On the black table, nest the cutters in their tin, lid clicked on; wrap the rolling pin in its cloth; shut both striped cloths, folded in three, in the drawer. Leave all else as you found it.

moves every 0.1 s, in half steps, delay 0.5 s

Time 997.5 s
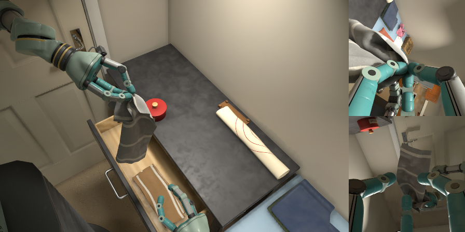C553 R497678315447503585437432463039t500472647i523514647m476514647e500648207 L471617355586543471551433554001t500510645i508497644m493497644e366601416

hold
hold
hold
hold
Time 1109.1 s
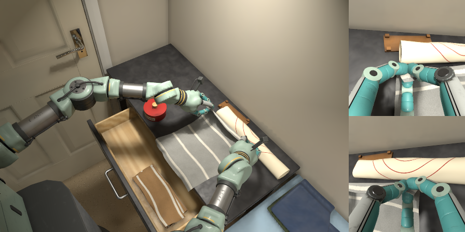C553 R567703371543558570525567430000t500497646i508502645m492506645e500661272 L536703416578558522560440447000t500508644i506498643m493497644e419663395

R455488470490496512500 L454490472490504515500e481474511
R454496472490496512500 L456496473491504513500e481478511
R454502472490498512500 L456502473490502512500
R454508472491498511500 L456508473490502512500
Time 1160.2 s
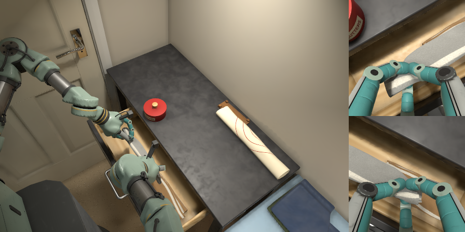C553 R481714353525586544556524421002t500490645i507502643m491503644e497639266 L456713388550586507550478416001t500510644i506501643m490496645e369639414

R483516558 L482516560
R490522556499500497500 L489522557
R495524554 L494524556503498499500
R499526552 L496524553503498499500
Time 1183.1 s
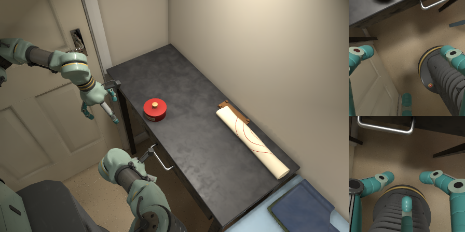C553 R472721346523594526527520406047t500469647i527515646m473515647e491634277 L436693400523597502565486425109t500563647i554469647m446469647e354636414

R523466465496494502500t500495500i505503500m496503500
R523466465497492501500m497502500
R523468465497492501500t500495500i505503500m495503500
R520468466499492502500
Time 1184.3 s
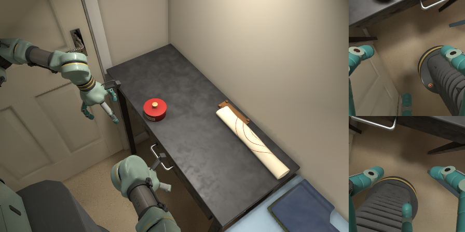C553 R481707332516596524536517408080t500452647i541524646m459524647e495627255 L436693400523597502565486425109t500563647i554469647m446469647e354636414

R520468466499492502500t500495500i505503500m495503500
R520466466498494503500i503502500m497502500
R522468467498494503500t500495500i505502500m496503500e495490463
R521470468t500497500i503501500
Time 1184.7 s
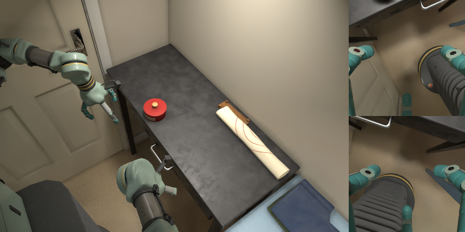C553 R484703327514596524538517409089t500448647i545526646m455527647e495625248 L436693400523597502565486425109t500563647i554469647m446469647e354636414

R517476475499496502500t500497500i503502500m497502500
R510480481499496502500i502501500
hold
hold
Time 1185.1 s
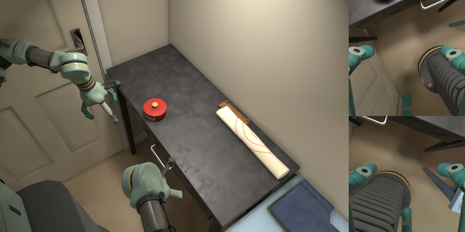C553 R488698322512597523542516411101t500441647i551529646m449529647e495624241 L436693400523597502565486425109t500563647i554469647m446469647e354636414

R501496496
hold
hold
hold
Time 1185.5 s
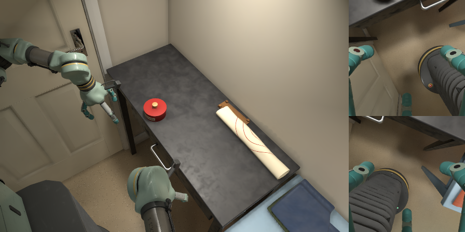C553 R491694318510597522544516412109t500438647i554531647m446531647e494623236 L436693400523597502565486425109t500563647i554469647m446469647e354636414

hold
hold
hold
hold
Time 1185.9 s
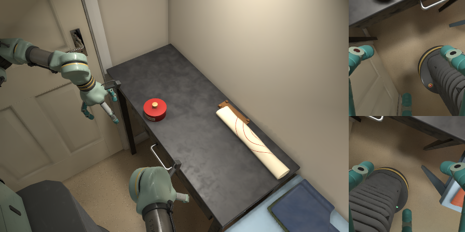C553 R491693317509597522545516412109t500438647i554531647m446531647e494622235 L436693400523597502565486425109t500563647i554469647m446469647e354636414

hold
hold
hold
hold
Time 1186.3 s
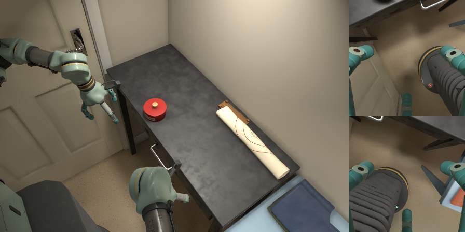C553 R491693317509597522545516412109t500438647i554531647m446531647e494622235 L436693400523597502565486425109t500563647i554469647m446469647e354636414

hold
hold
hold
hold
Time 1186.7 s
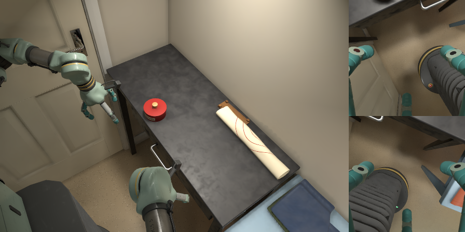C553 R491693317509597522545516412109t500438647i554531647m446531647e494622235 L436693400523597502565486425109t500563647i554469647m446469647e354636414

done
